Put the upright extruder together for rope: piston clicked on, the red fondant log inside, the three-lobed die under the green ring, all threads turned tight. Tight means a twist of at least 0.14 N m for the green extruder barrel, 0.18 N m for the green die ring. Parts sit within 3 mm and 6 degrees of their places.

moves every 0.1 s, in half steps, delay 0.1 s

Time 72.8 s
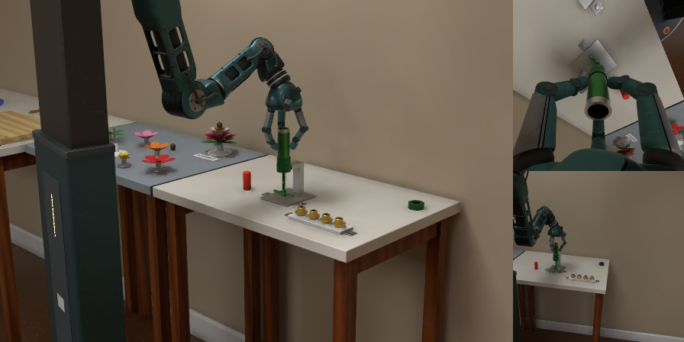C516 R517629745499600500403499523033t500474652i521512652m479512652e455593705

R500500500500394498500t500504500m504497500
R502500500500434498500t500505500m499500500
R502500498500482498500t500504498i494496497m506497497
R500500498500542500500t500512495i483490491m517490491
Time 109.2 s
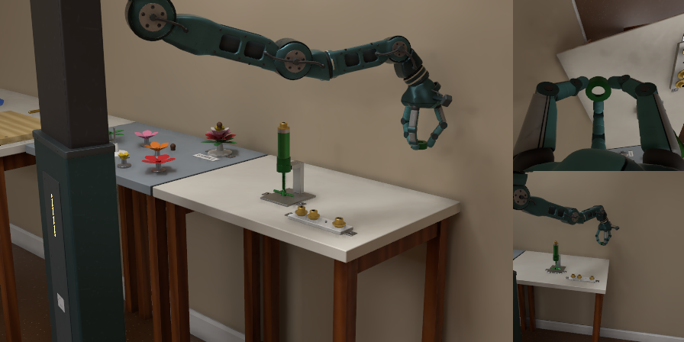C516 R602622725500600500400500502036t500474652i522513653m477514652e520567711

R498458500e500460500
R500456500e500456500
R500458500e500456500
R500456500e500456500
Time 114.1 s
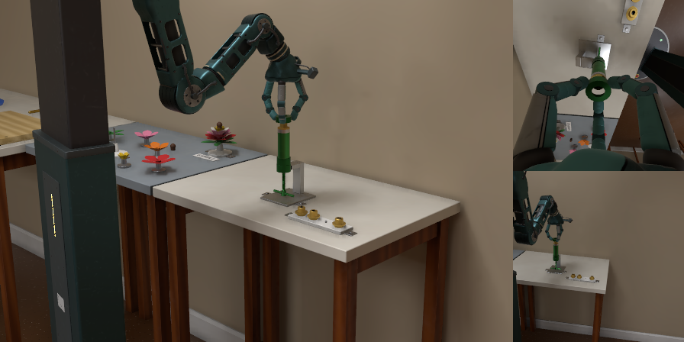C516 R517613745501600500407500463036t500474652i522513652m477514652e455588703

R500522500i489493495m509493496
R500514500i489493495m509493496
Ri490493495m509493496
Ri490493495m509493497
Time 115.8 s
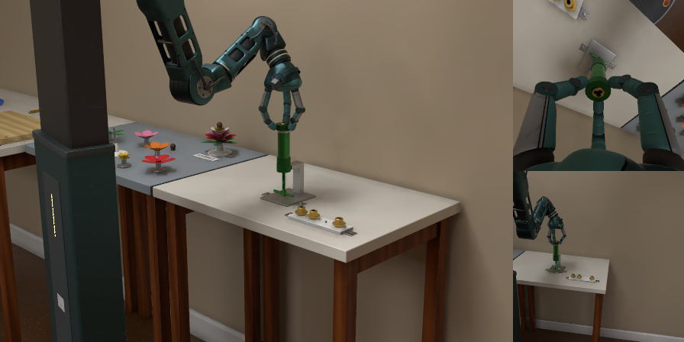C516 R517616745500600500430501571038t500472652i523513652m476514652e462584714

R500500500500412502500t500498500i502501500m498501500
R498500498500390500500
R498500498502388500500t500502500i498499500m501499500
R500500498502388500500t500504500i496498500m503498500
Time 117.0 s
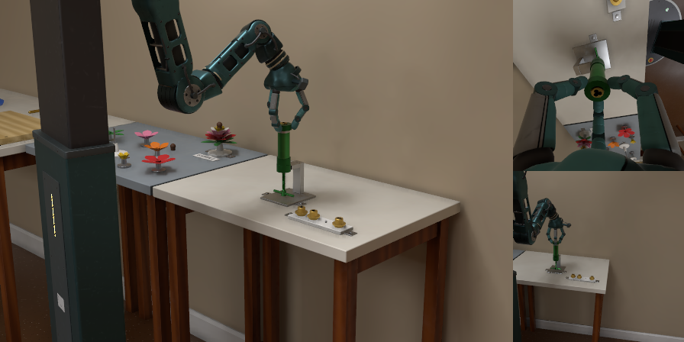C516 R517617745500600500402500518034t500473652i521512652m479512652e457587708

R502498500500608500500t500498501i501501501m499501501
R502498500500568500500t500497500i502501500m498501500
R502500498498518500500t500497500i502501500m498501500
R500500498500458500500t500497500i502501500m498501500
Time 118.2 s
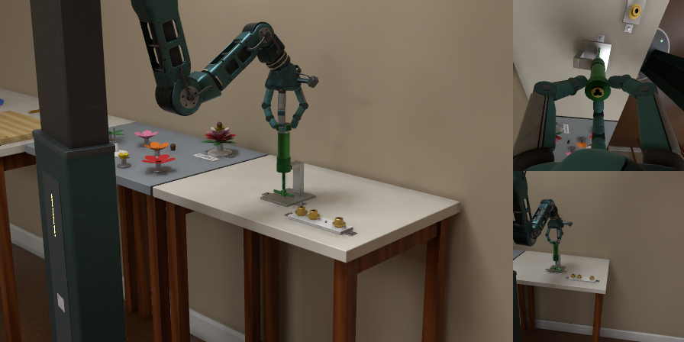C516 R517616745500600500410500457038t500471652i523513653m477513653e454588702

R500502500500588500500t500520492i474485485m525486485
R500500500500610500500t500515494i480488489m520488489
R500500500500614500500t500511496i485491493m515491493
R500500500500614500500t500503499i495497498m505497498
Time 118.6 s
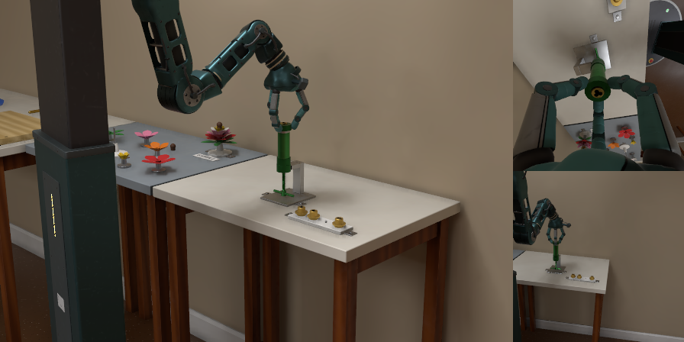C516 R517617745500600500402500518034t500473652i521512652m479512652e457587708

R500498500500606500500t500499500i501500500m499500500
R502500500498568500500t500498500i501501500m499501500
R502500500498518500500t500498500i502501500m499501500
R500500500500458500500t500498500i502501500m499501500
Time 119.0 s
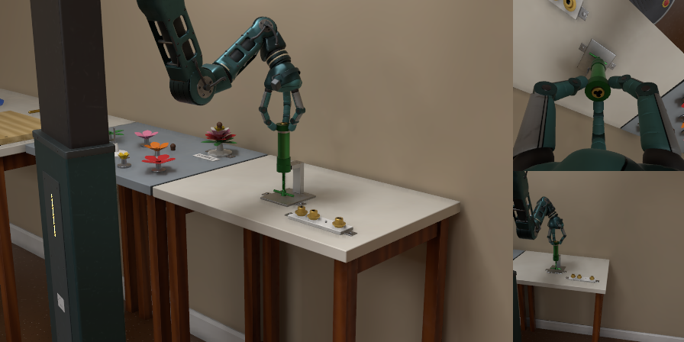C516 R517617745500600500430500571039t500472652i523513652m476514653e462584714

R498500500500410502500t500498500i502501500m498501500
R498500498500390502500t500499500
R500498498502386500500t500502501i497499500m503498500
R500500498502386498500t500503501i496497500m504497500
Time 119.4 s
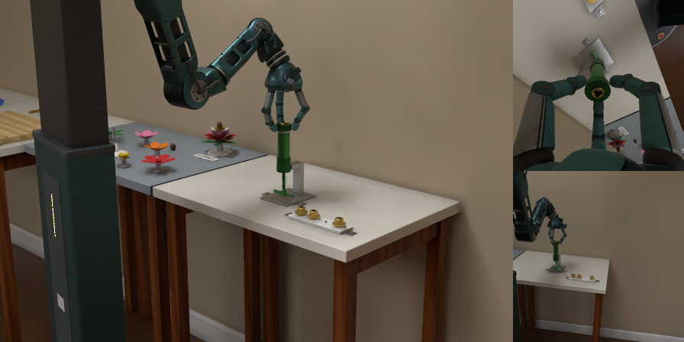C516 R517617745499600499401499516043t500470652i525515653m475515653e456587706

R500500500500394498500t500504500m505497500
R500500500500434498500t500501499i498499499m502499499
R502500500500482500500t500509497i489494495m511494495
R500500500500542500500t500517493i479488489m521488489
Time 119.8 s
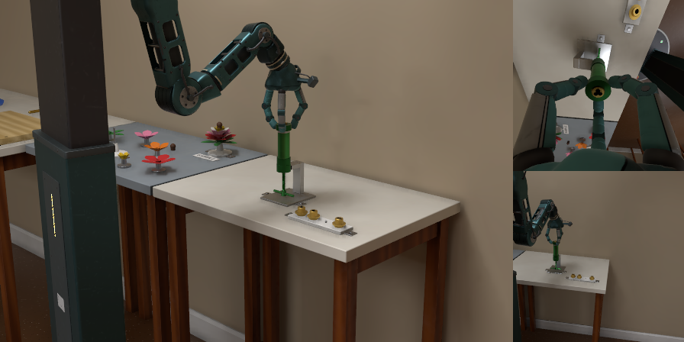C516 R517617745500600500410500457037t500472652i523513653m478513653e454588702

R500500500500588500500t500522490i473485484m526485484
R500500500500610500500
R500498500500614500500t500515494i480489490m520489490
R500498500500614500500t500505498i493496497m507496497
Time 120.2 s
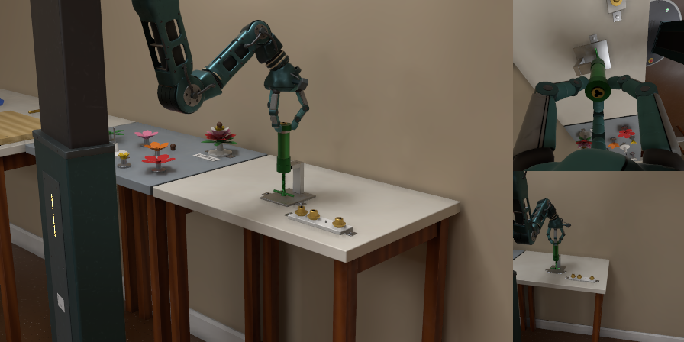C516 R517617745500600500402500518034t500474652i521512652m479512652e457587708

R500498500500606500500t500499500i501500500m499500500
R500498498498568500500t500498500i501501500m499501500
R500498498498518500500t500498500i502501500m499501500
R500500500500458500500t500498500i502501500m499501500
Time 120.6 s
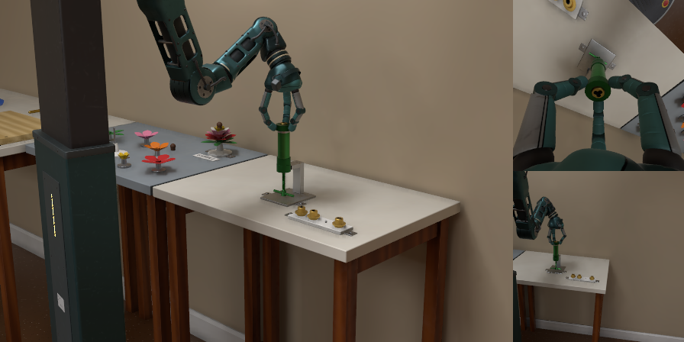C516 R517617745500600500430500572038t500472652i523513652m476514653e462584714

R500500500502410500500t500497500i503501500m498501500
R498500498500390500500t500499500
R498500498500386500500t500502500i498499500m503498500
R500500500500386500500t500504500i496498500m505497500
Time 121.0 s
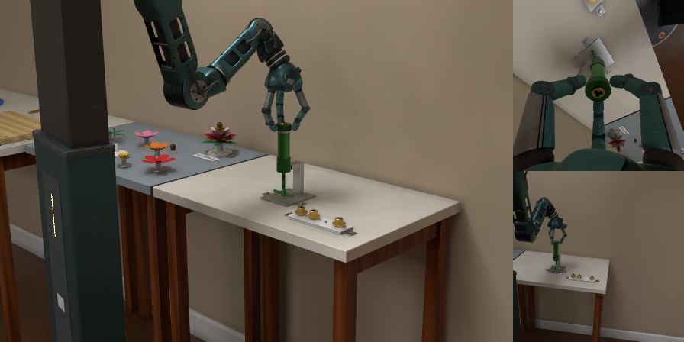C516 R517617745499600499401499516043t500469652i526515652m475515653e456588706

R502500500502394498500
R502500500502434498500t500498500i496498500m501500500
R500500500500482500500t500504499i494497498m507496497
R500500498500540500500t500512495i484491492m517490491
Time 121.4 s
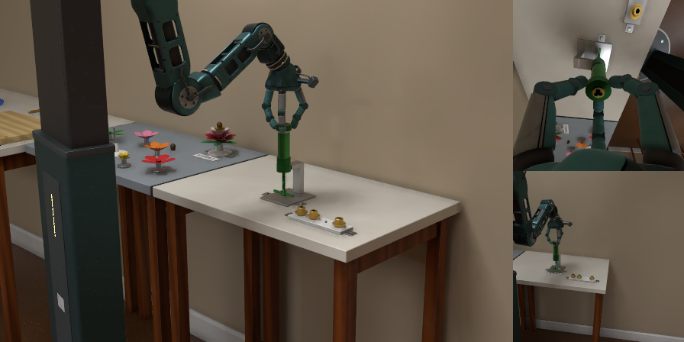C516 R517617745500600500410500457038t500471652i523513653m477513653e454588702

R500500500500586500500t500519492i477487487m524486486
R500500500500608500500t500514495i482490491m520489490
R500498500500612500500t500515494i480489489m522487488
R500498500500610500500t500517493i478487488m524486487
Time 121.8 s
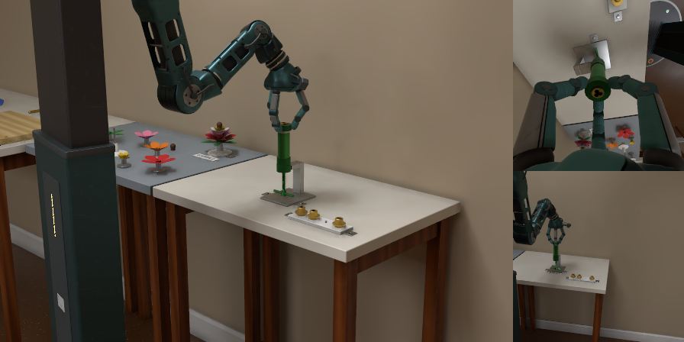C516 R517617745500600500400500507034t500473651i521512652m479512652e456588705

R500498500498604500500t500519491i475486485m527485484
R500498498498566500500i475486486
R500498498
R500498498500504500500t500519492
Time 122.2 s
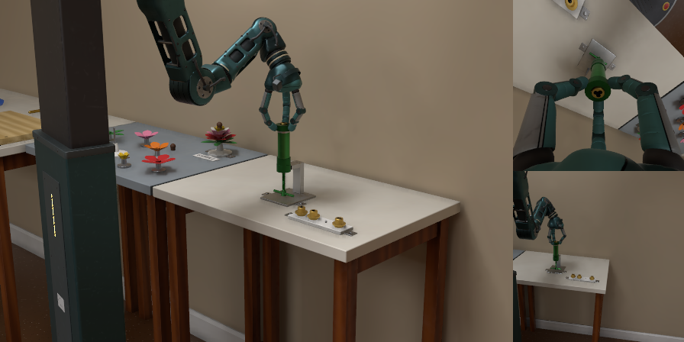C516 R517617745500600500428500569034t500474651i521512652m479512652e462585713

hold
hold
R500498498500502500500t500514494i481489490m521488489
R500498498500506500500t500505498i493496497m507496497
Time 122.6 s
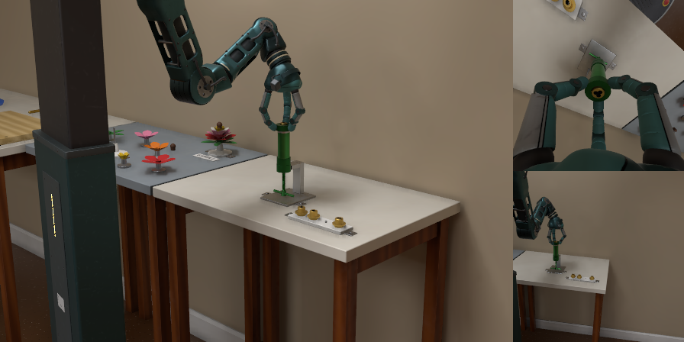C516 R517617745500600500428500570034t500474651i521512652m479512652e462585714

Rt500499500i501500500m499500500
R500498498500494500500t500499500
R500500498500454500500t500498500i501501500m499501500
R500500500500412502500t500498500i501501500m499501500
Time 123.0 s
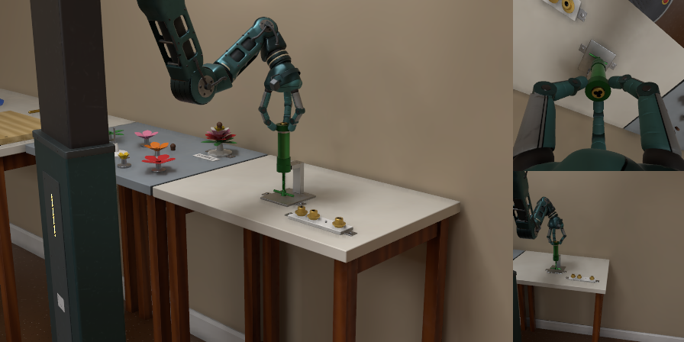C516 R517617745500600500426500568038t500472651i523513652m477513652e461585712

R498500500500392500500t500498500i501501500
R498500498502386500500t500501501
R498500498502386500500t500503501
R500500500500394498500
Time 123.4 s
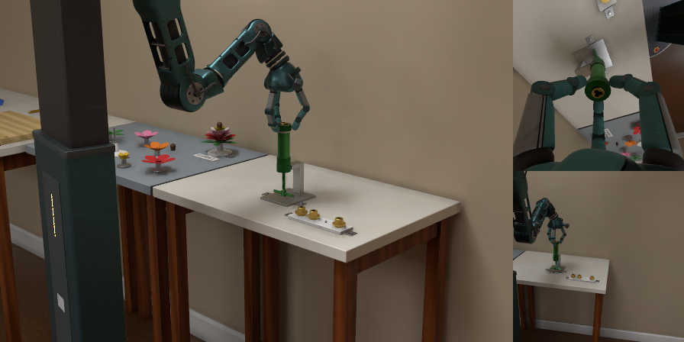C516 R517617745499600500400499495041t500470652i525514652m476514652e455588704

R502500500500434498500t500503499i495497499m506497498
R500500500500482500500t500511496i485491494m516491493
R498500500500542500500t500517492i477487488m524486487
R498500500500588500500
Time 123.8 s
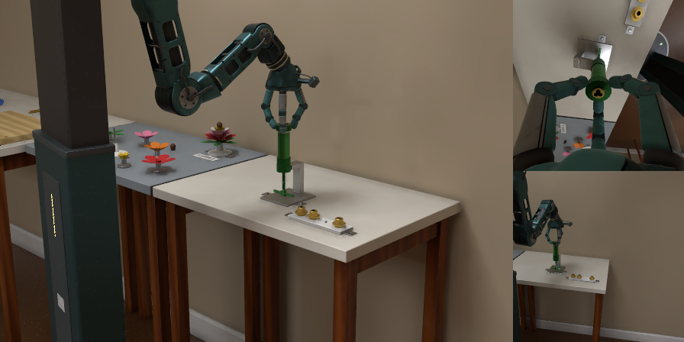C516 R517617745500600500408500462036t500473652i522513652m478513652e454588702

R500500500500610500500m522487488
R500498500500614500500t500513495i484490492m518490492
R500498500500614500500t500504499i494497498m506496498
R500498500500608500500t500499500i501500500m499500500
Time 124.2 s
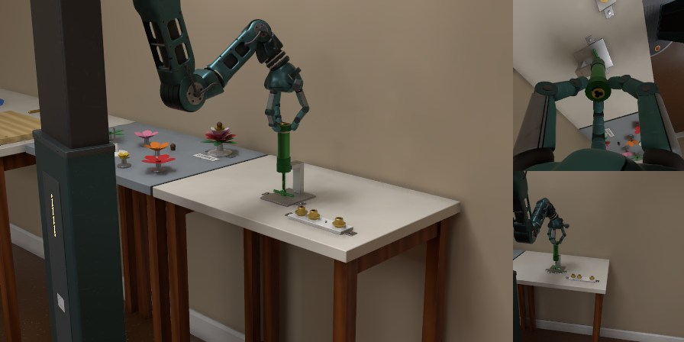C516 R517617745500600500408500538035t500474652i522513651m478513652e459586710

R500498500498568500500t500499500i501501500
R500500500498518500500t500498500i501501500m499501500
R500500500500458500500t500498500i502501500m499501500
R498500500500410500500t500498500
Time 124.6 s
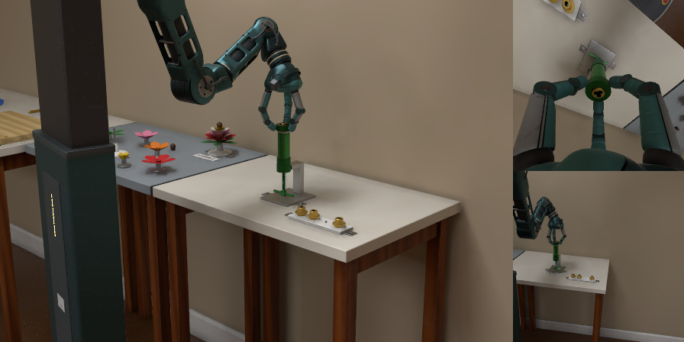C516 R517617745500600500427500568040t500471652i524514652m476514652e461585713

R498500498500390500500
R500500498500386500500t500502500i499499500m502499500
R500500498500386500500t500504500i497498500m504498500
R500500500502394500500
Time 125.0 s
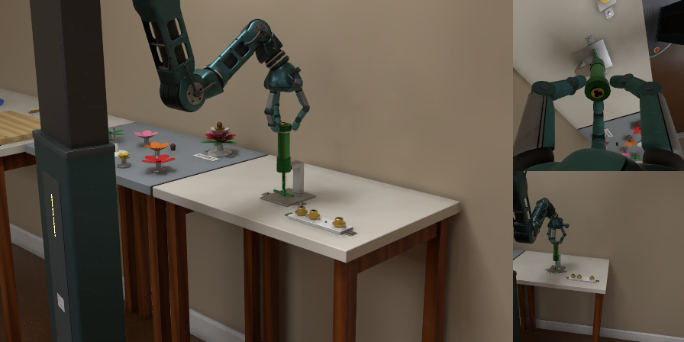C516 R517617745500600499400499495040t500471652i525514652m476514652e455588704

R502500500502434498500t500499500i497498500m501499500
R500500500500482498500t500501500i499500500m502499499
R498500500500542500500t500509497i490494496m512493495
R500500500500588502500t500517493i480488490m521488489
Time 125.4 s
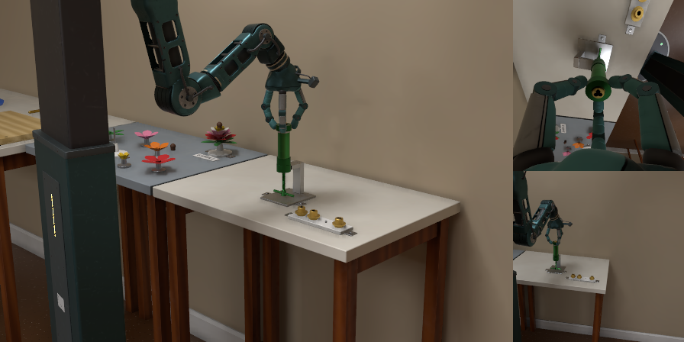C516 R517617745500600500408500461038t500472652i523513652m477513652e454588702

R502500500500610500500t500520491i477487487m524486486
R502500500500614500500t500515494i482490491m519489490
R500498500500614500500t500505499i494497498m506496498
R500498498498608500500t500499500i501501500m499500500
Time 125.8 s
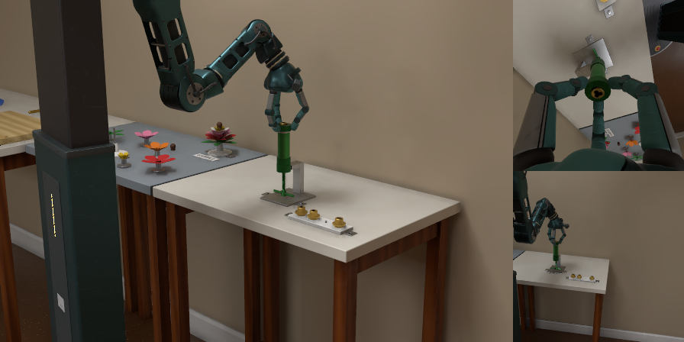C516 R517617745500600500408499538034t500473652i521512651m479512652e459586710

R502500498498568500500t500498500i502501500m499501500
R500500498500518500500t500497500i502501500m499501500
R500500500500458500500t500497500i502501500m498501500
R498500500500410500500i502501500
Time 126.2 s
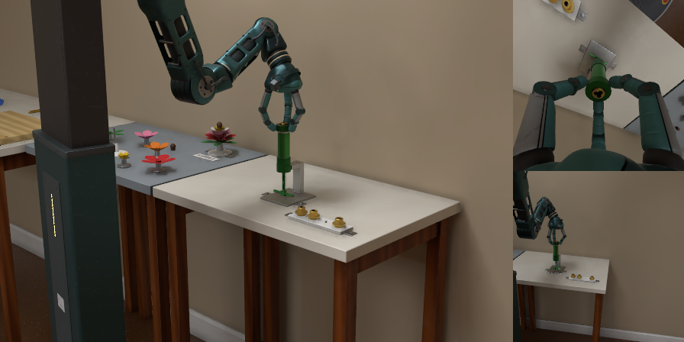C516 R517617745500600500427500568040t500470652i524514652m476514652e461585712

R498500500500390500500
R500498498500386500500t500502501i499499501m503499500
R500498498500386500500t500504501i497498501m504498500
R500500500500394500500t500504500m504498500
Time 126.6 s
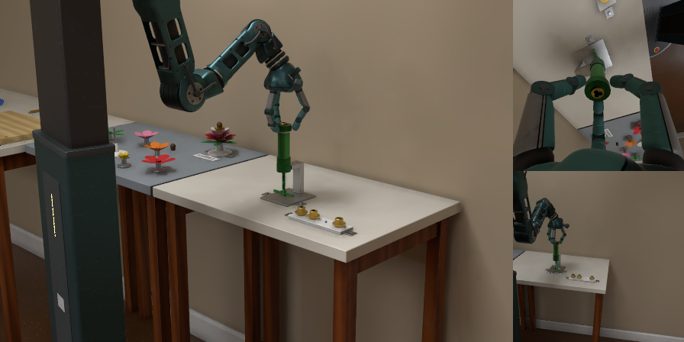C516 R517617745499600499400499495041t500470653i525514652m476514653e455588704

R502500500502434498500t500506500i495497500m505497500
R502500500502482498500t500502499i499499499m501499499
R500502500500542500500t500508497i488493495m511493495
R498502500500588502500t500516492i478488488m522488488
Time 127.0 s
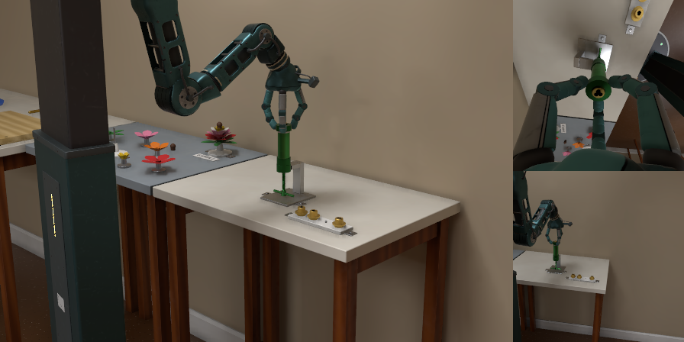C516 R517617745500600500408500461037t500473653i523513653m477513653e454588702

R500500500500610500500t500522489i472484483m528484483
R500500500500614500500t500517493i480488489m521488489
R500498500500614500500t500505499i493496498m507496498
R500498500498606500500t500499501i501501501m499500501
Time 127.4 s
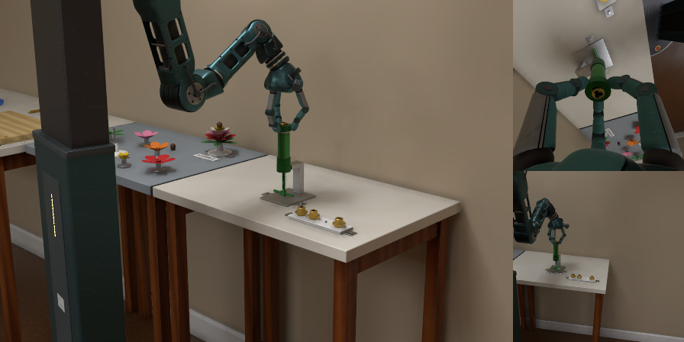C516 R517617745500600501408499539034t500474652i521512652m479512652e459586710

R500498500498568500500t500498500i502501500m499501500
R500500498498518500500t500498500i502501500m498501500
R500502498500458500500t500497499i502501499m498501499
R500500500500410502500t500496500i503502500m497502499
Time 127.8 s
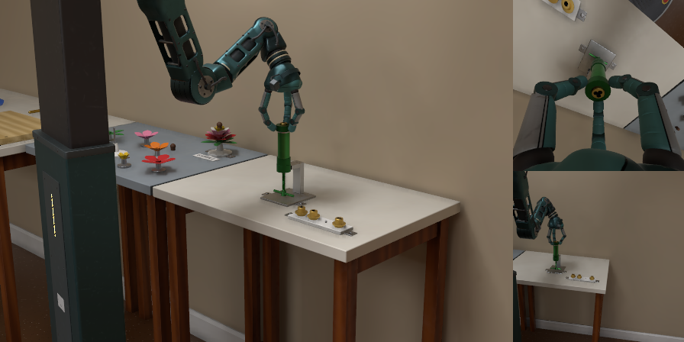C516 R517617745500600500427500568040t500471653i524514653m476514653e461585712

R498500500500390500500t500498500
R498498500502386500500t500503500i498499500m503498500
R500500498502386500500t500505500i496498500
R502500498500394498500t500505500
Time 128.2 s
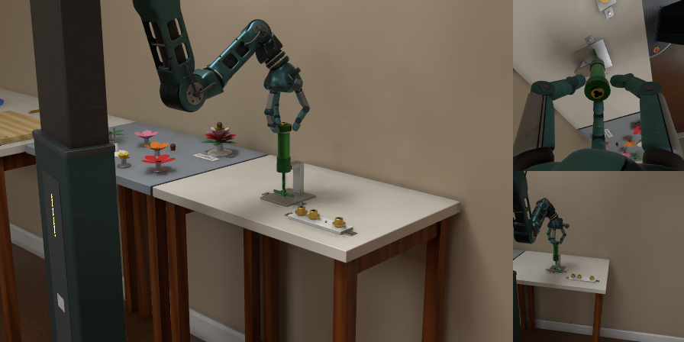C516 R517617745499600500400499495042t500470652i525514652m475514652e455588704

R502500500500432498500t500499500i496498500m504498500
R500500500500482500500t500501500i499500500m501500500
R498500500500542500500t500509497i489494495m511494495
R500500500500586500500t500518493i479488489m520488489
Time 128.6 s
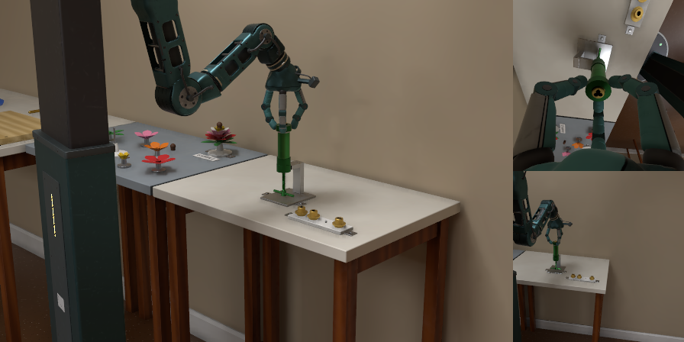C516 R517617745500600499408500461038t500472653i523513653m477513653e454588702

R500500500500606500500t500523490i474485485m527484484
R500500500500610500500
R500500500500612500500t500521490
R500498500500604500500
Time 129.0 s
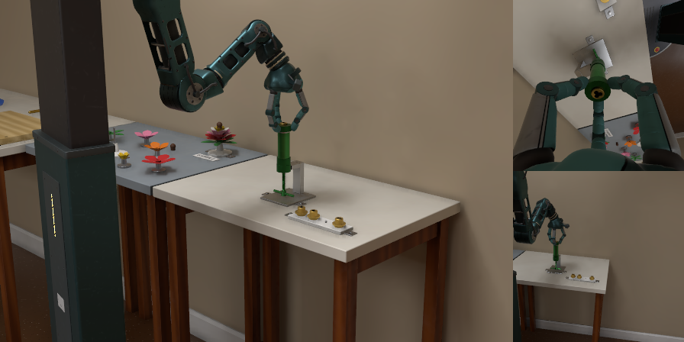C516 R517617745500600500407500536034t500474652i521512652m479512652e459586710

R500498500498566500500
R500498500498524500500
R500498498
hold
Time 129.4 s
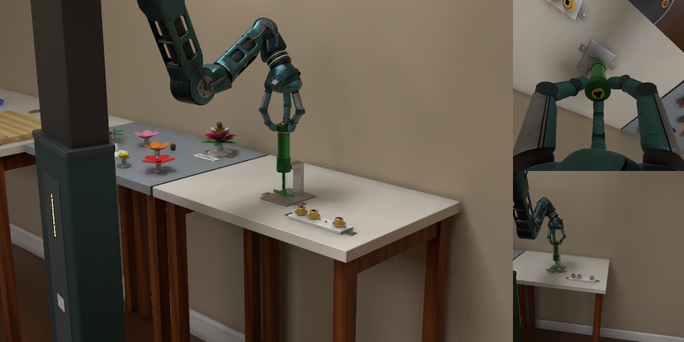C516 R517617745500600499428500570033t500474652i521512652m479512652e462585714

R500498498500500500500t500516493i481489490m520488490
R500498498500504500500t500505498i493496497m507496497
R500498498500506500500t500499500i501500500m499500500
Rt500499500
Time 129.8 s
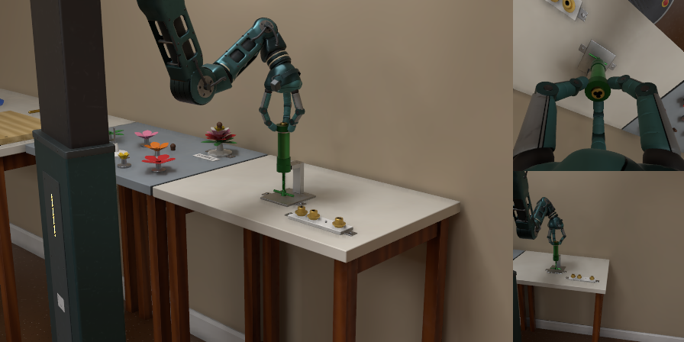C516 R517617745500600500429500571035t500473652i522512652m478513652e462584714

R500500498500494500500t500498500i501501500m499501500
R500500500502456500500t500498500i502501500m499501500
R500500500502412500500t500497500i503501500m498501500
R498500500500390500500t500499500
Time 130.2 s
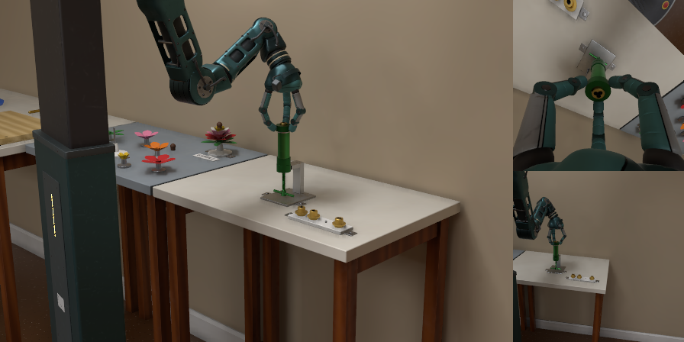C516 R517617745499600500416499555041t500470652i524514652m476514652e459586710

R498500498500386500500t500503500i498499500m503499500
R500500498500386500500t500504500i496498500m504498500
R502500500500394498500t500499500m504497500
R502500500502434498500t500499500i496498500m505497500
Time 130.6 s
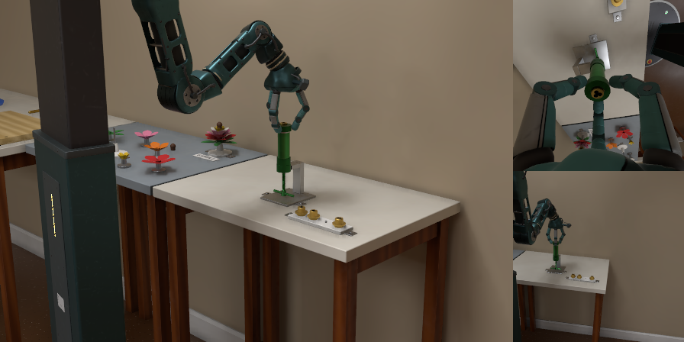C516 R517617745499600499403499475038t500472652i523513652m477513653e454588702

R500500500502484498500t500505499i495497498m506497498
R500500500500542500500t500514495i484491492m516491492
R500502500500588502500t500521491i475486486m525486485
R500502500500610500500t500522490i474485484m527485483
